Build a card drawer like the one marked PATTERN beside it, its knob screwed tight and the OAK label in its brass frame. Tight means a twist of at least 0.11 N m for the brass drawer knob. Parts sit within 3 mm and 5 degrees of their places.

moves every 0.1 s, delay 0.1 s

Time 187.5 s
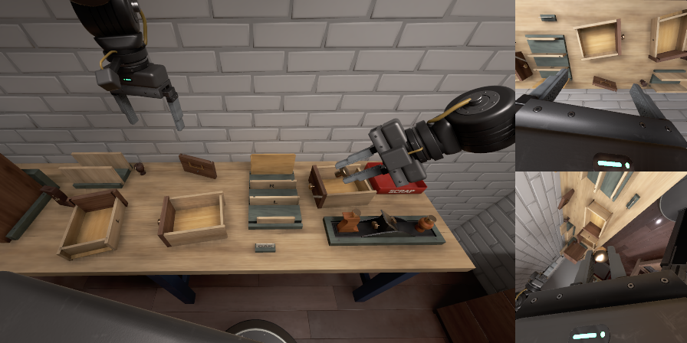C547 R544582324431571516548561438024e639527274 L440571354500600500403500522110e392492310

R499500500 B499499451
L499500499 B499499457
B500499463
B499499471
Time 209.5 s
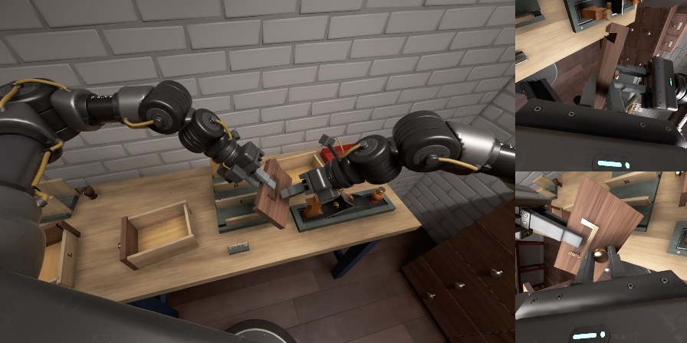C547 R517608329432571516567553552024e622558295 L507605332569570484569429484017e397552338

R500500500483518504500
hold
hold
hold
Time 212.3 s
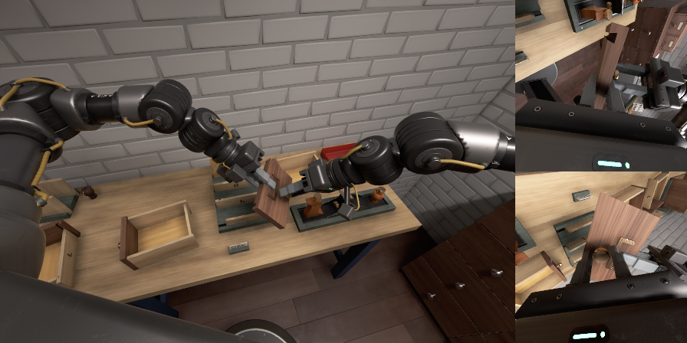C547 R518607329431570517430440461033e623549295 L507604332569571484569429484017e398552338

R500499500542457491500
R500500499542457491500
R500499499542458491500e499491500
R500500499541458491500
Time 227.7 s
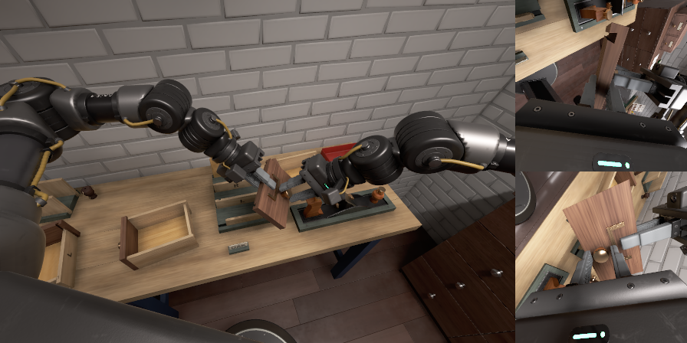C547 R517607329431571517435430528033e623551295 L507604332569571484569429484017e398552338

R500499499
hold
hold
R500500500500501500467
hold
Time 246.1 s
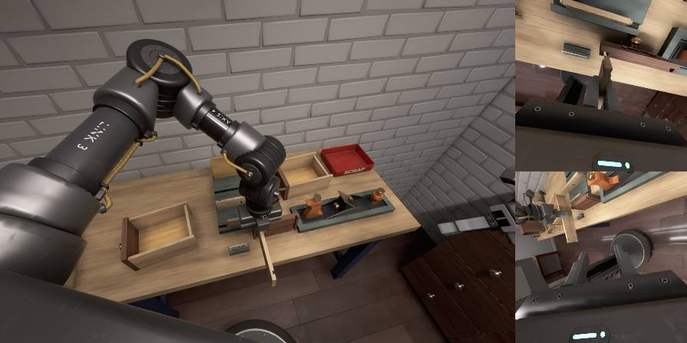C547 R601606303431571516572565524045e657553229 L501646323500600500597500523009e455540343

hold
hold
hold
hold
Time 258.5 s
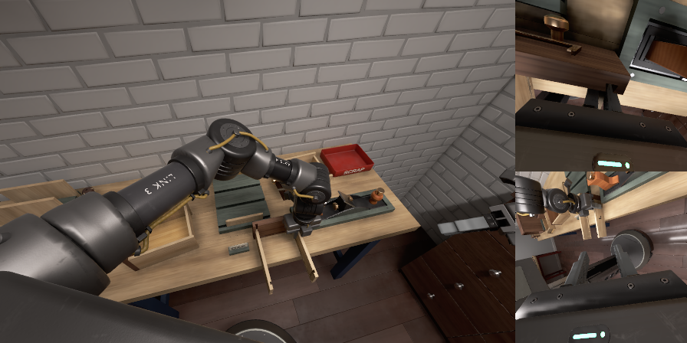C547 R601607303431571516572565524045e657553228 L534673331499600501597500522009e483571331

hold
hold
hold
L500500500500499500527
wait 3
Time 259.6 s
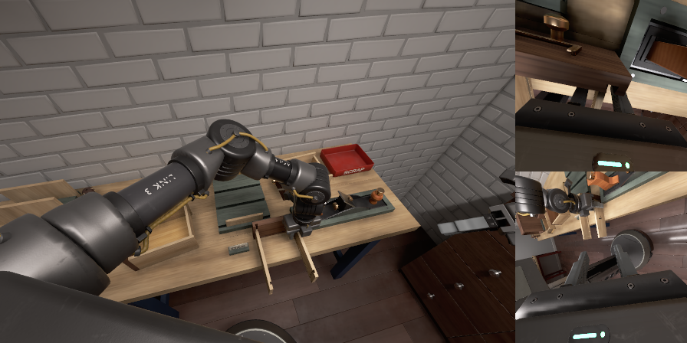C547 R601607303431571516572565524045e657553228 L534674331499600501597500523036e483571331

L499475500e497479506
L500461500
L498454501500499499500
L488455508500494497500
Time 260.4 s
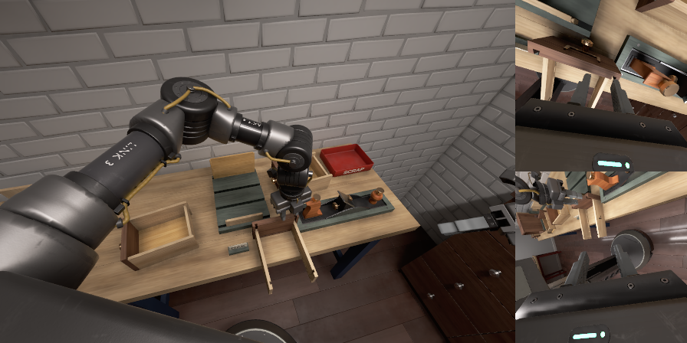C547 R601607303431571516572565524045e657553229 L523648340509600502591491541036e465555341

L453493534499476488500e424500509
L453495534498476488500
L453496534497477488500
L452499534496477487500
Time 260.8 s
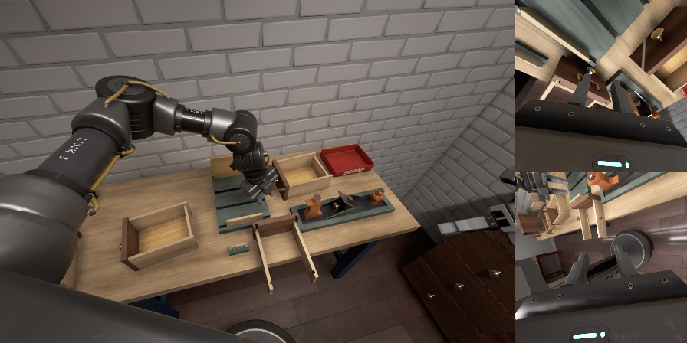C547 R601607303431571516572565524045e657553229 L504646354524597505570478568036e434555346

L452498535495477487500
L452498535494478487500
L453497535493478486500
L453497535492478486500
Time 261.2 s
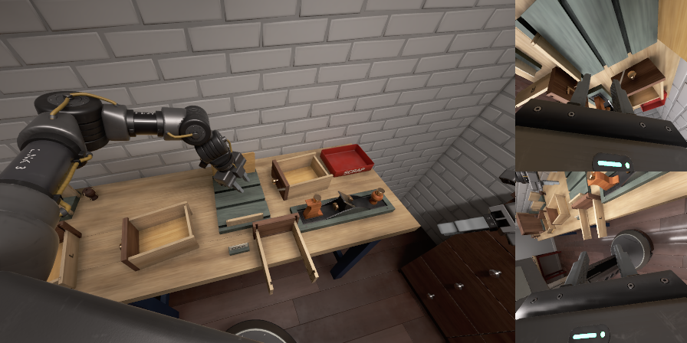C547 R601607303431571516572565524045e657553228 L485645368539592508540475588036e407560341

L453496534492479486500e459507480
L452494535491480486500e465504481
L452494535490480486500e472506483
L453494534490480486500e478507486
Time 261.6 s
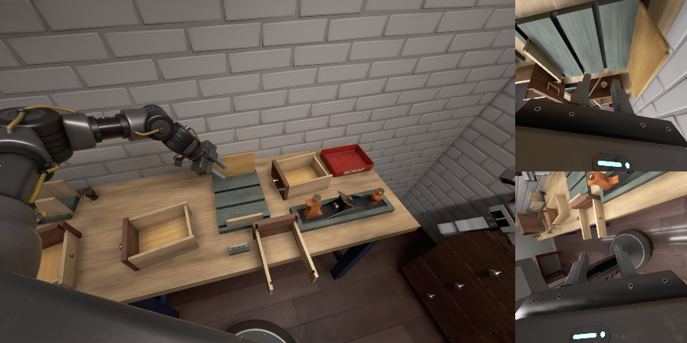C547 R601607303431571516572565524045e657552229 L466643382554584511508482598036e389563333

L454494534489481486500
L460494529491484488500
L469495523492488490500
L482498513496493495500
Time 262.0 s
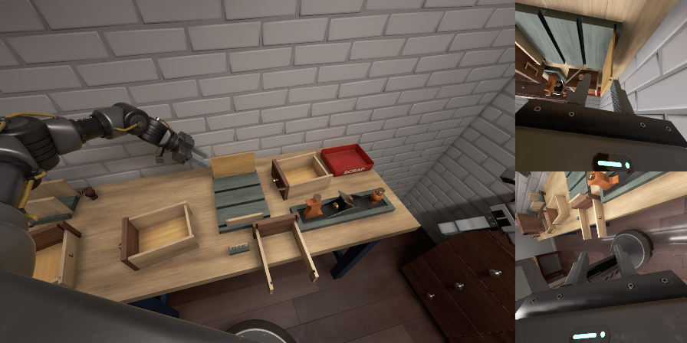C547 R601606303431571516572565524045e657553228 L449640395565575514482497598036e383565329

L494499505499497498500
hold
L500500500500500500500
L500500500
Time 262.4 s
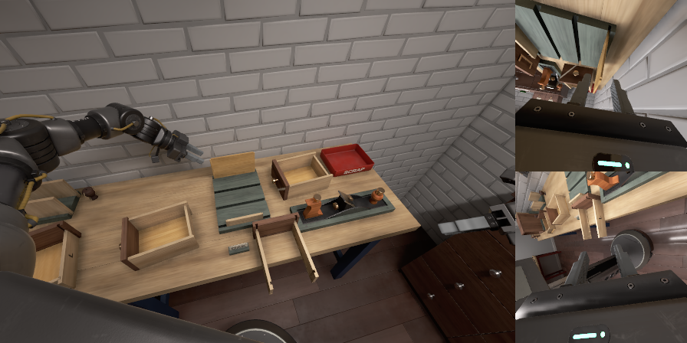C547 R601606303431571516572565524045e657553228 L446640397567573515478500598036e382566328

hold
L504505501
L510513503
L516520504
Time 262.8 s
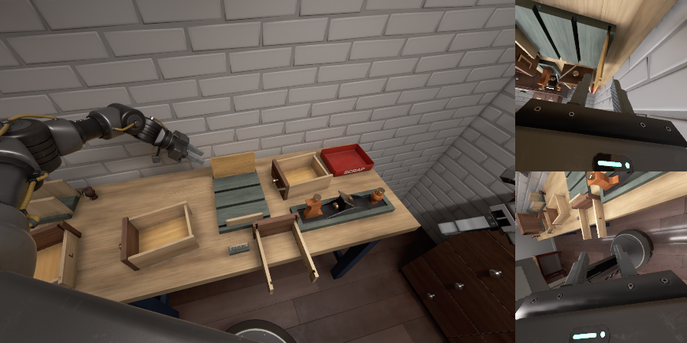C547 R601606303431571516572565524045e657553228 L446640398567573515478500598036e383566329

L519522505
L519521505
L519520504
L515516503
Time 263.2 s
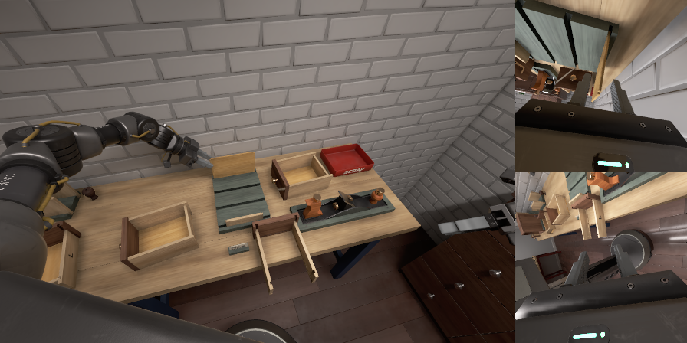C547 R601606303431571516572565524045e657553228 L453649399567573515478500598036e390572332

hold
L501502501
L500500499
hold
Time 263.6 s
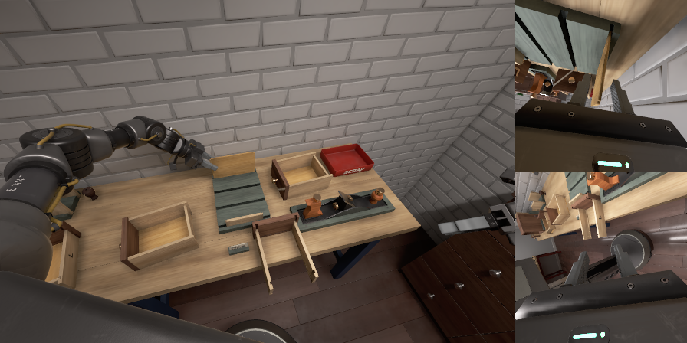C547 R601606303431571516572565524045e657553228 L457653400567573515478500598036e394575333

L500500499500500500464
L500500500
hold
hold
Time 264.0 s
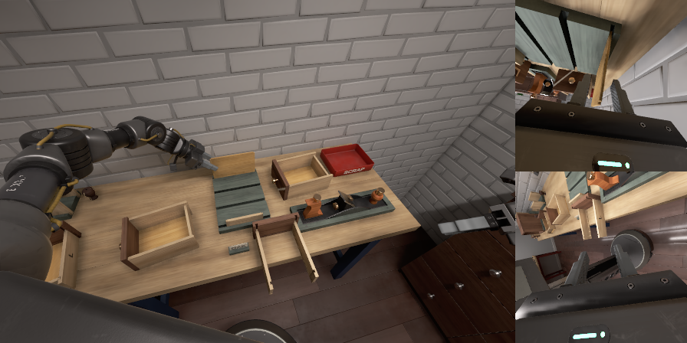C547 R601606303431571516572565524045e657553228 L457653400567573515478500598036e394575333

hold
hold
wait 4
L500493500
L500484500
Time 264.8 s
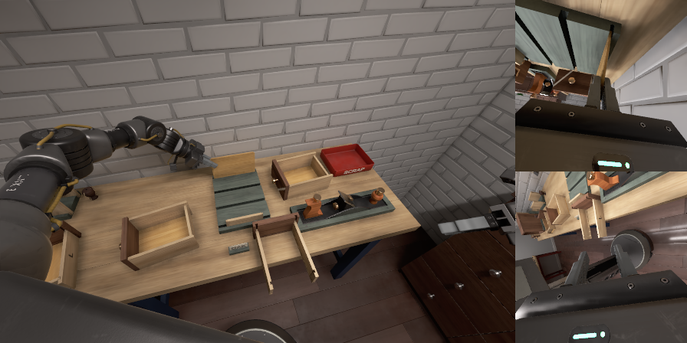C547 R601606303431571516572565524045e657553228 L457653400567573515478500598004e394575333

L500469500
L499457499500500500500
L500449497e485470498
L502447493e484469496
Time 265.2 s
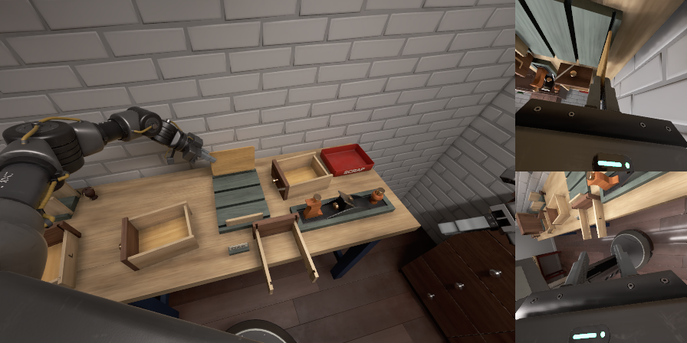C547 R601606303431571516572565524045e657553228 L457643400566573515478500598004e390569332

L505452481
L507457470
L509463462
L510466458
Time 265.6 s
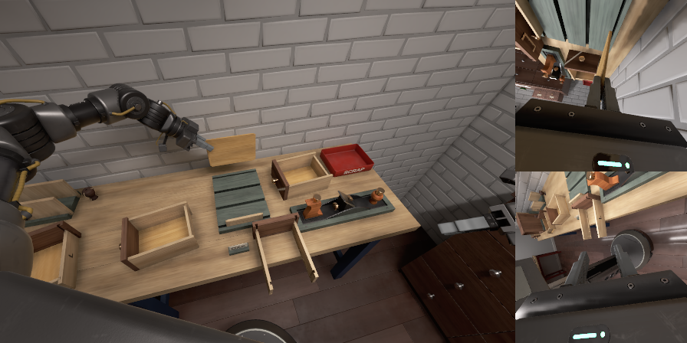C547 R601607303431571516572565524045e657553228 L458623393566574515477500597004e381559329

L511469457
L511470457
L510473463
L508479471
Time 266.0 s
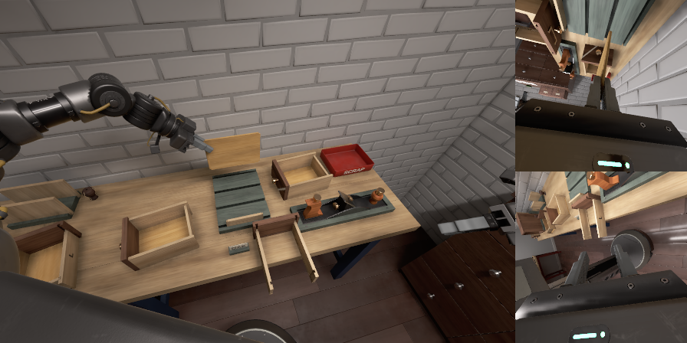C547 R601606303431571516572565524045e657553229 L462610376566573516477500597004e372555322

L505489484
L502496494
hold
hold
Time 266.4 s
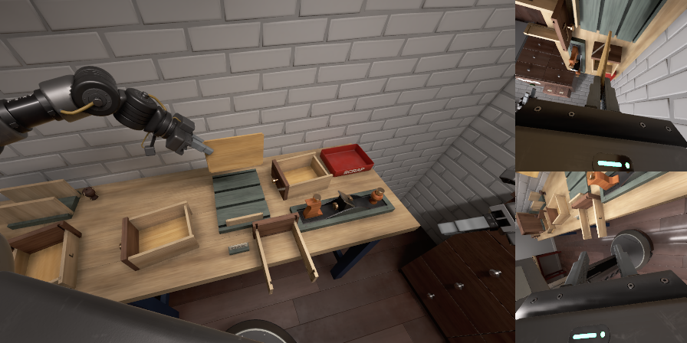C547 R601606303431571516572565524045e657553229 L464605369566573515478500597004e370553320

hold
B500500498
B500500491
B500500480
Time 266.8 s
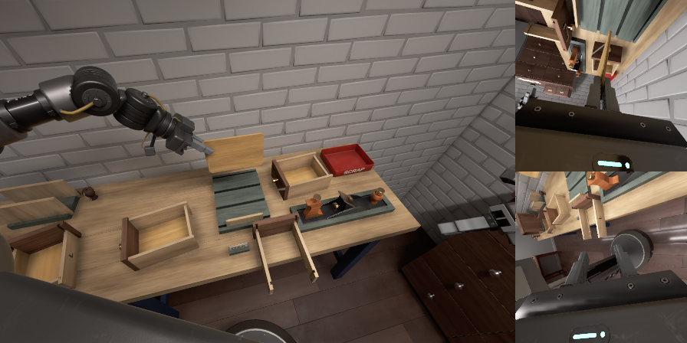C547 R601606303431571516572565524045e657553228 L464605369566573515478500598004e370553319

B500500469
R502500499 L502499500 B500500459
L503499500 B500500450
B500500442
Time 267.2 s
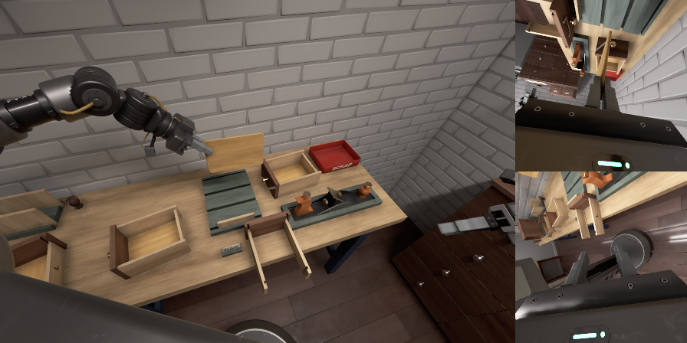C547 R602606303431571516572565524045e658553228 L465605368566573515478500598004e370553319

R501500499 B500500435
B500500429
B500500424
R500500499 B500500420
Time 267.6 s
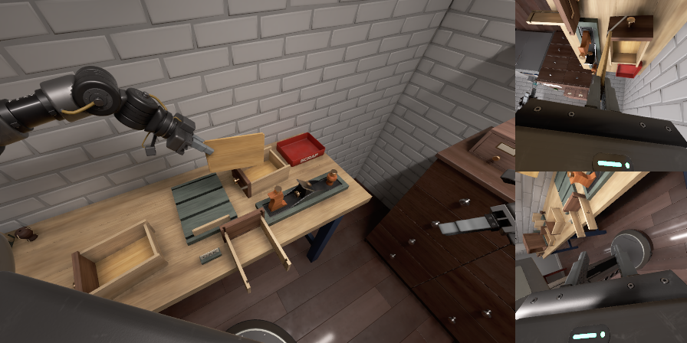C547 R602606303431571516572565524045e657553228 L465605369566573515478500598004e370553319

L501499499 B500500417
R500500498500501500500 B500500416
B500500417
R500500499 B500500418
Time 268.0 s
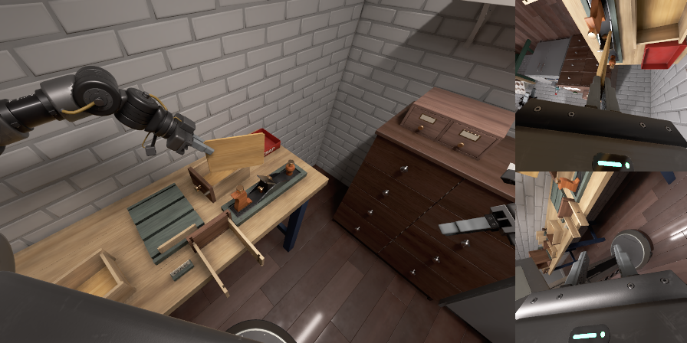C547 R602607302431571516572565523045e657553228 L465605369566573515478500598004e370553320

B500500420
B500500424
L500500500 B500500431
B500500436
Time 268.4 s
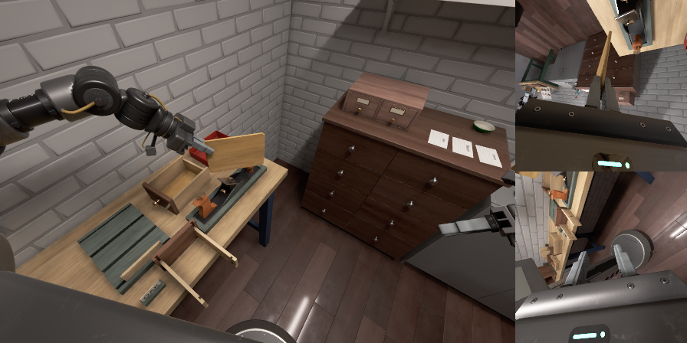C547 R602607302431571516572565523045e657553228 L465605369566573515478500598004e370553320

R499499500 B500500443
B500500452
B500500462
R499500501500499500500 L498500500 B500500472
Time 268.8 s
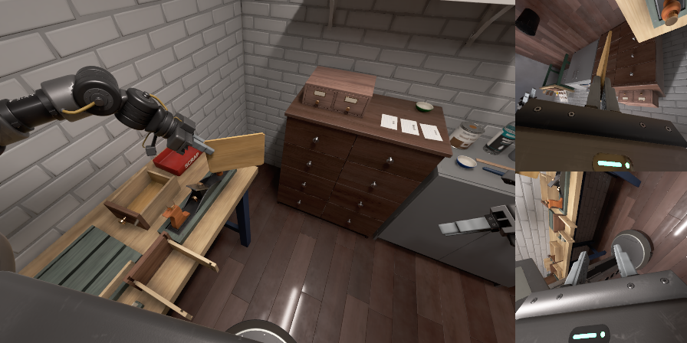C547 R602607302431571516572565523045e657553228 L465605369566573515478500598004e370553320

B500500482
R498500501 L497500500
B506500499
B517500501
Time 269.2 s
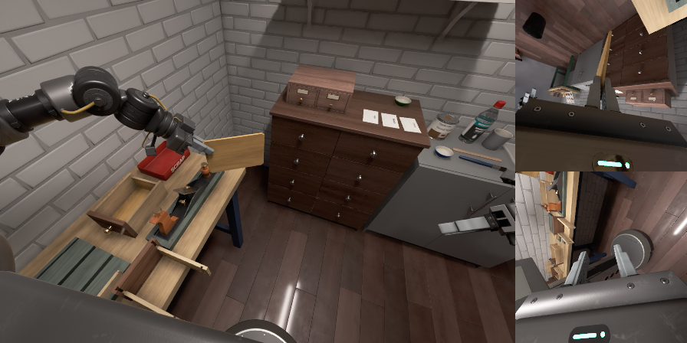C547 R602607303431571516572565524045e657553228 L465605369566573515478500598004e370553320

L500500501 B531500500
B542500500
B552500500
B560500500
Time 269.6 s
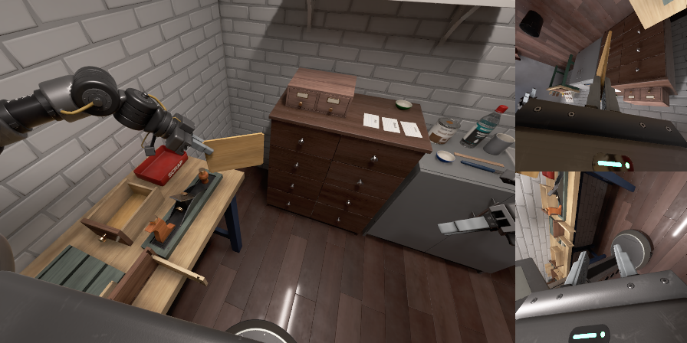C547 R602606303431571516572565524045e658553230 L465604369566573515478500598004e370553321

B564500500
B567500500
B567500500
B564500500
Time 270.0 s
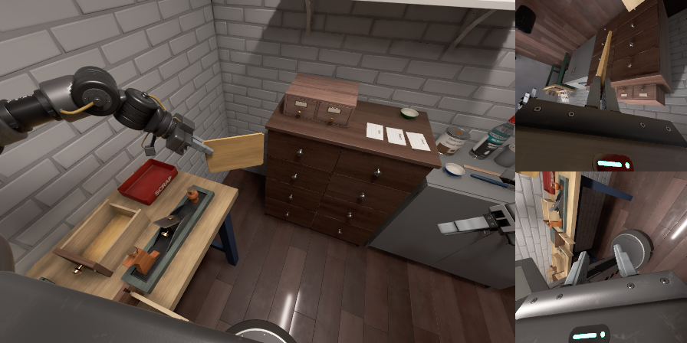C547 R601607303431571516572565524045e657553229 L464605369566573515478500598004e370553320

B558500500
B551500500
B540500500
B529500500
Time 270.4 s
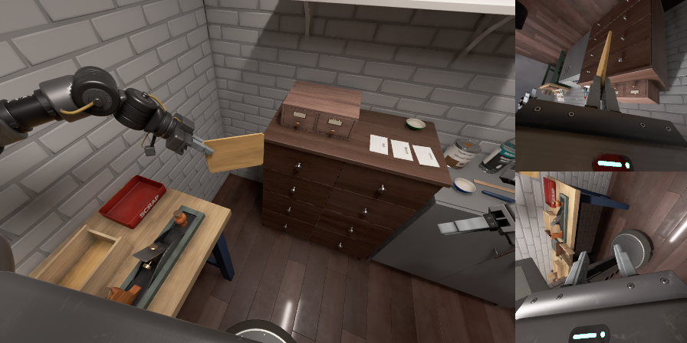C548 R601607302431571515572565523045e657553230 L464605368566573515478501598004e370553321

B516500500
R499498496
B500500505
B500500512
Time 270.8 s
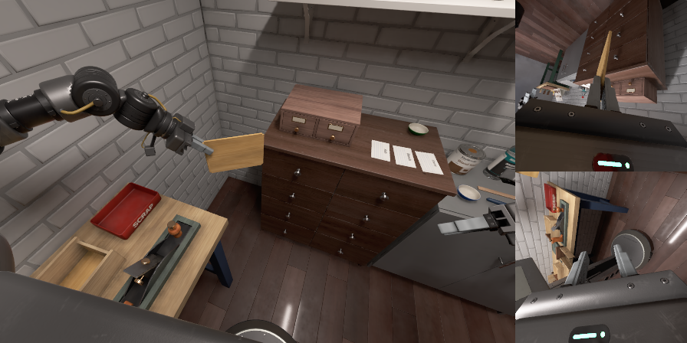C548 R601607302431571515572565523045e657553227 L464605368566573515478501598004e370553318

B500500520
B500500526
L498501502 B500500533
Le498496499 B500500540
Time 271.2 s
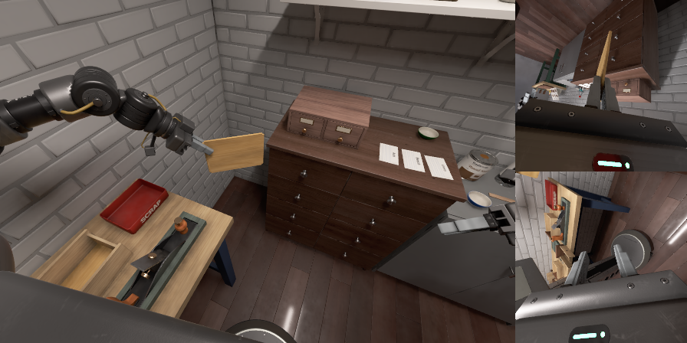C547 R601607303431571516572565524045e657553228 L464605369566573515478500598004e370553319

R499499499 B500500546
B500500551
B500500556
R499500501 B500500561
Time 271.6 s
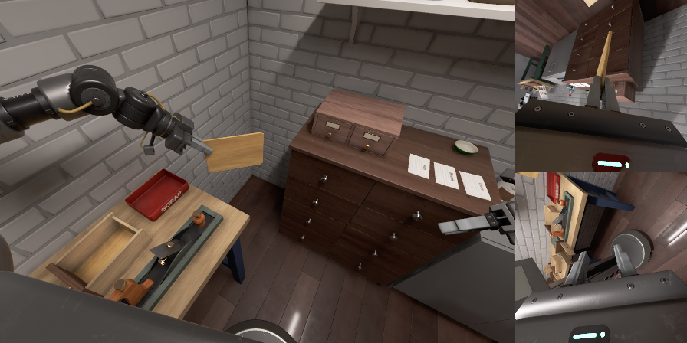C547 R601606303431571516572565524045e657553232 L464604369566573515478500598004e367551317

R499500501 B500500567
L499500500 B500500572
L498499499 B500500577
B500500579
